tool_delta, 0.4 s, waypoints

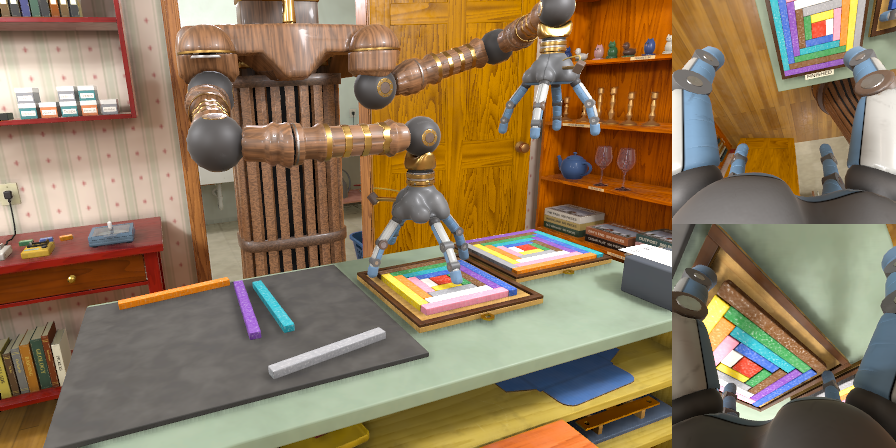R 173 386 1006, 0 100 0, 93 0 36, 195, tips 0 -117 175, 140 0 161, 0 116 176, -140 0 161. L 533 121 1233, 0 100 0, -59 0 -81, 195, tips 0 110 179, 110 0 179, 0 -110 179, -110 0 179. Camera 418, -1 27 96, 100 4 0

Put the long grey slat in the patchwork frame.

R500500496t500502501i500500500m500498501r500500500
